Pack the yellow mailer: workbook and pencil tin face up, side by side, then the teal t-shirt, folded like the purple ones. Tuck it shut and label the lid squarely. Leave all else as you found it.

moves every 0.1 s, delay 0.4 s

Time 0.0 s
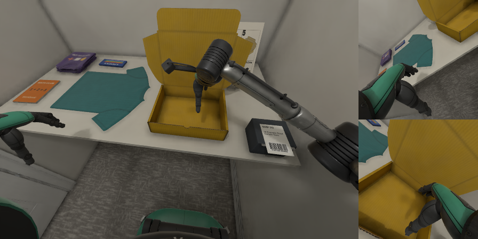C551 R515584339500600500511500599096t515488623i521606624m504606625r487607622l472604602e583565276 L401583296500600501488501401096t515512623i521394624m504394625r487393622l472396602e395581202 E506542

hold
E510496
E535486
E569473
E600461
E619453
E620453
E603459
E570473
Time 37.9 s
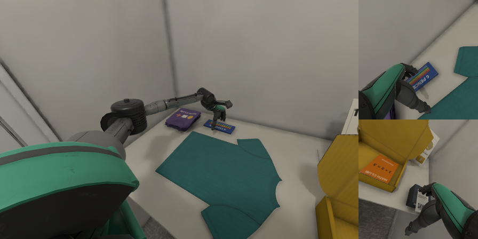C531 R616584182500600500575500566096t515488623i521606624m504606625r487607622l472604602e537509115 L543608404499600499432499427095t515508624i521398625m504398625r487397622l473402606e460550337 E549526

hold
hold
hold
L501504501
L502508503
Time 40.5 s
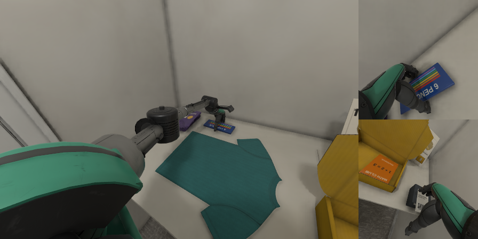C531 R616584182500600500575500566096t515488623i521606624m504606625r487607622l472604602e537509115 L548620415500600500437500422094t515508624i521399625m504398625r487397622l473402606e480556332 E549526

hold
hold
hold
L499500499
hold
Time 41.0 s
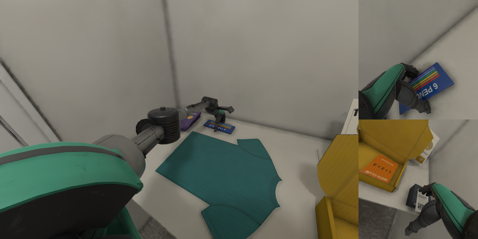C531 R616584182500600500575500566096t515488623i521606624m504606625r487607622l472604602e537509115 L548621416500600501437501422094t515508624i521399625m504398625r487397622l473402606e481557332 E549526

Lt500497500i500503500m500502500r500502500l499500500
Lt500496501i500502501m500501500r500505500
Lt500490502i500505501m500503500
Lt500483502i500509501m500505500
Lt500480501i500511501m500507500
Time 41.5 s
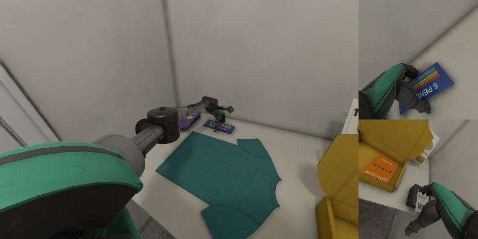C531 R616584182500600500575500566096t515488623i521606624m504606625r487607622l472604602e537509115 L548621415500600500437500422093t515507624i521400625m504398625r487398622l473403606e481557332 E549526

Lt500487501i500506501m500505501r500504500l500501500
L500501500t501489499i500506500m500504500r500505500l500502501
Lt501488499i500509500m500503500
Lt501488499i500511500m500503500r500503500
Lt501485499i500512500m500505500l500502501
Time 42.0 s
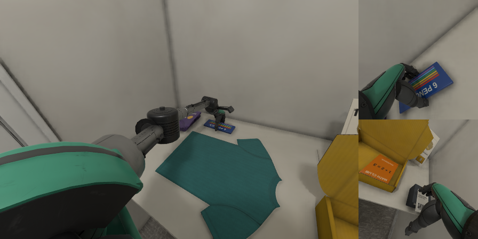C531 R616584182500600500575500566096t515488623i521606624m504606625r487607622l472604602e537509115 L548621415500600500437500422072t515493626i521407626m504404625r487403622l473405607e481557332 E549526

Lt501484499i499512500m500505500
Lr500502500
Lt501483499i499512500l500502501
hold
hold
hold
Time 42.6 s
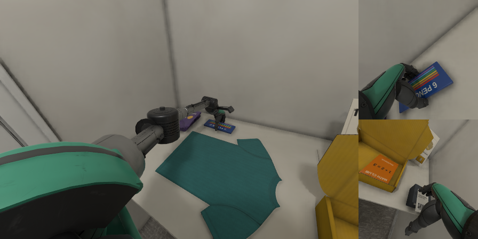C531 R616584182500600500575500566096t515488623i521606624m504606625r487607622l472604602e537509115 L548621415500600500437500422070t515493625i521408625m504407625r487407621l472410609e481557332 E549526

L500500500
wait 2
L499497499
L499494498
L498489498
L498485498
L498483497499499500500
L498484496
L498486497
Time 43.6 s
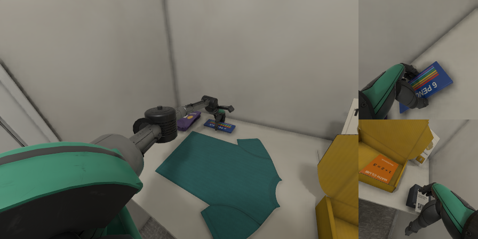C531 R616584182500600500575500566096t515488623i521606624m504606625r487607622l472604602e537509115 L547619415500600500437500422070t515493625i521408625m504407625r487407622l472410609e477556333 E549526

L498488498
L498491499
L499493498
hold
hold
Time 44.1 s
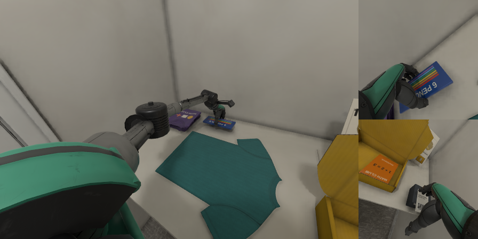C531 R616584182500600500575500566096t515488623i521606624m504606625r487607622l472604602e537509115 L546611413500600499438500422070t515493625i521408625m504407625r487407622l472410609e472552335 E549526

L500500500
hold
L500499499
L497496491500502500500i500513501m500504500r500502500
L493493482500504500500
L489490470500505500500
L487488461500507500500
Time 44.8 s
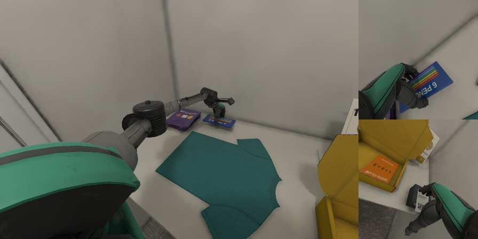C531 R616584182500600500575500566096t515488623i521606624m504606625r487607622l472604602e537509115 L546610413500600499438499422070t515493625i521408625m504407625r487407622l472410609e471552335 E549526

L487488456500508500500e456490498
L488488455499509500500
L490489455498509500500
L492491455498509500500
L493493455499510500500
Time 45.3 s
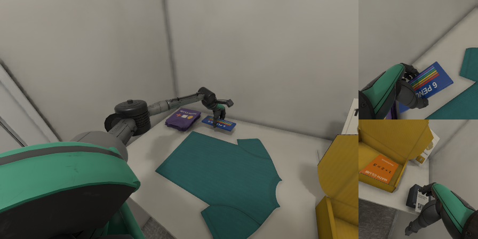C531 R616584182500600500575500566096t515488623i521606624m504606625r487607622l472604602e537509115 L541606399500600500431500428070t515493625i521408626m504407625r487407621l472410609e451549336 E549526

L493494455499512500500
L494495454499513500500
L496495453499513500500
L497495453499513500500
L498495453499513501500
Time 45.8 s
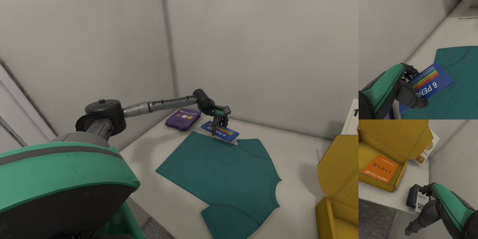C531 R616584182500600500575500566096t515488623i521606624m504606625r487607622l472604602e537509115 L536601375500600500420500441070t515493625i521408626m504407625r487407621l472410609e435546333 E549526

L500496452499513501500
L502496453499514500500
L503497453499514500500
L504497453499513500500
L506497453499513500500
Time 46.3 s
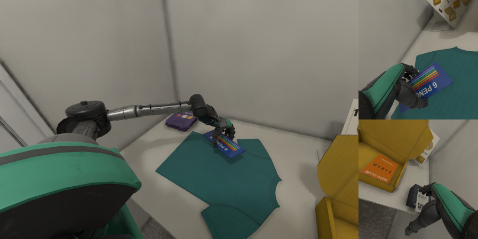C531 R616584182500600500575500566096t515488623i521606624m504606625r487607622l472604602e537509115 L534599350499600500408500461070t515493625i521408626m504407625r487407621l472410609e427545330 E549526

L508497455499514500500
L510498456500514500500e514500506
L513499458500514500500e519501508
L516499460500514500500e525503509
L518500460499515500500e527504510
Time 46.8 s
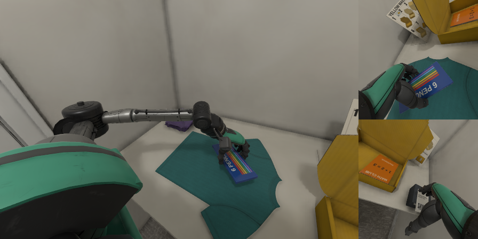C531 R616584182500600500575500566096t515488623i521606624m504606625r487607622l472604602e537509115 L536597323500600500401500488070t515493625i521408626m504407625r487407621l472410609e428545331 E549526

L520499460499516500500
L522499460499516500500
L525498461500516499500
L527500462500516499500
L529500463500516500500
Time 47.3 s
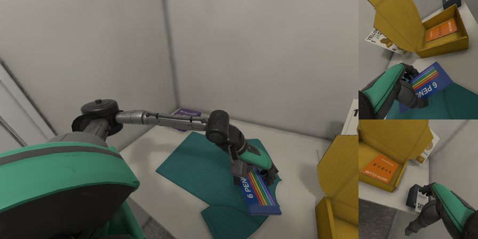C531 R616584182500600500575500566096t515488623i521606624m504606625r487607622l472604602e537509115 L543597303499600500401499512070t515493625i521408626m504407625r487407621l472410609e442547335 E549526

L531499465499516500500e549502498
L534499469499514499500e548501494
L536500472500512499500e547503491
L537503475500508499500e546504487
L538506478500505499500
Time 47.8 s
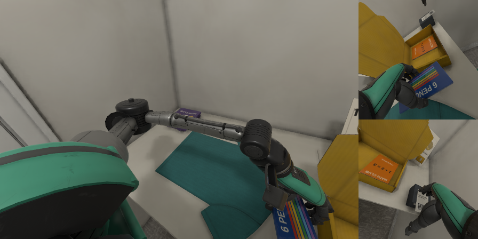C531 R616583182500600500575500566096t515488623i521606624m504606625r487607622l472604602e537509115 L559597280499600500410499544070t515493625i521408626m504407625r487407621l472410609e467549336 E549526

L536507482500504499500
L532507485500503500500
L525506490500502499500
L517504495500501499500
L508502499
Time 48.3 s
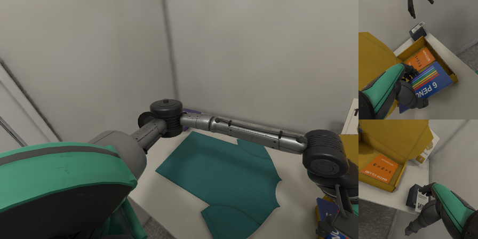C531 R616584182500600500575500566096t515488623i521606624m504606625r487607622l472604602e537509115 L579599267499600500418499557070t515493625i521408626m504407625r487407621l472410609e490552329 E549526

hold
hold
hold
hold
L500505500
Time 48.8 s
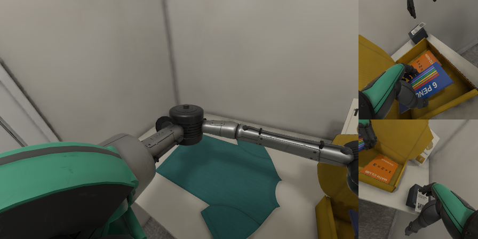C531 R616584182500600500575500566096t515488623i521606624m504606625r487607622l472604602e537509115 L587601264499600500419499559070t515493625i521408626m504407625r487407621l472410609e498553325 E549526

L500511500
L500518500
L500522500e500508498
L500523500e500508498
L500520500e499506499
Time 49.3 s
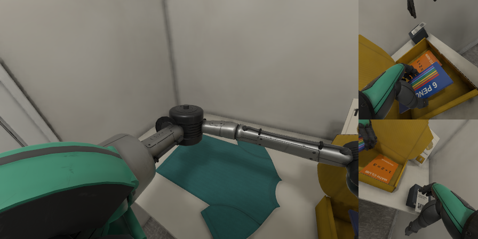C531 R616584182500600500575500566096t515488623i521606624m504606625r487607622l472604602e537509115 L587603264499600500419499559070t515493625i521408626m504407625r487407621l472410609e497554325 E549526

L499515499e499507499
L499510500e499505499
L500505500
hold
hold
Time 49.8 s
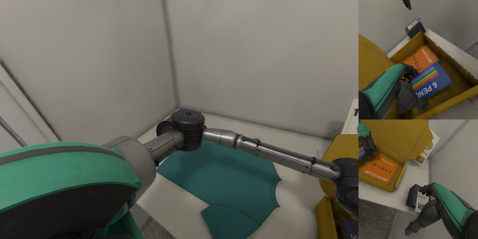C531 R616584182500600500575500566096t515488623i521606624m504606625r487607622l472604602e537509115 L587614264499600500419499559070t515493625i521408626m504407625r487407621l472410609e497559324 E549526

hold
L500500500t501482499i499513500r501502500
L500502500
L499504500
L499504500
L500504500
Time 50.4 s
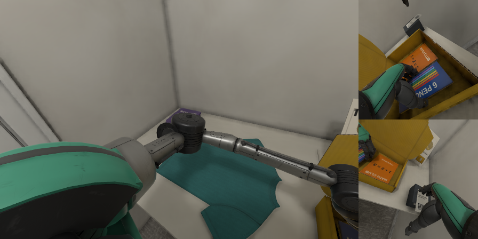C531 R616584182500600500575500566096t515488623i521606624m504606625r487607622l472604602e537509115 L587616264499600500419499558070t515493625i521408626m504407625r487407621l472410609e497559323 E549526

L500504500
L500504500
L500504500
L500504500
L499504500
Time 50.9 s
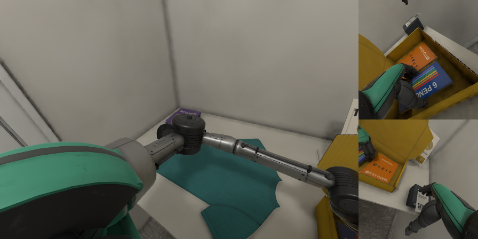C531 R616584182500600500575500566096t515488623i521606624m504606625r487607622l472604602e537509115 L587618264499600500419499558070t515493625i520409626m504407625r488407621l472410609e497561323 E549526

L499504500
L499505500
L500499500
hold
hold
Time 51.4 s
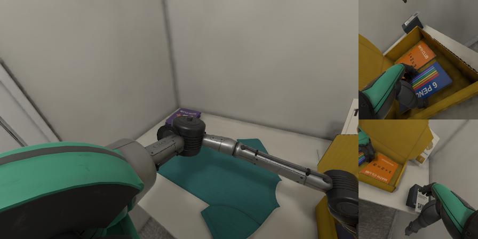C531 R616584182500600500575500566096t515488623i521606624m504606625r487607622l472604602e537509115 L587620264500600500419500558070t515493625i520409626m504408625r488408621l472410609e497562323 E549526

hold
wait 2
Lt500488500i500508501m501502500r500501500
Lt500497500i500502500m500501500
L499500500t500501500i500499500m500499500r500499500l500499500
Lt500501500i500499500m500498500r500498500l500498499
